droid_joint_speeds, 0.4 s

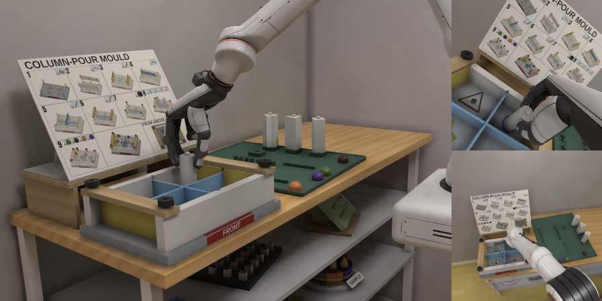R joints -19 20 108 -41 23 45, 674 193 124, 1 2 -100, 100 -2 1, 31, tips 22 40 176, 33 94 178, 9 91 177, -15 61 80, -31 60 72. Torso joints 572. Base. Camera -125 1073 426, 60 -77 -23, -79 -61 -4

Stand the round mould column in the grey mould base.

[0.00, 0.02, 0.00, -0.03, -0.02, 0.05, 0.88, -0.005, -0.025, 0.010, 0.002, 0.011, 0.005, 0.002, 0.016, 0.007, 0.000, 0.000, 0.000, 0.000, 0.000, 0.000, 0.000, 0.000, 0.000, 0.000]
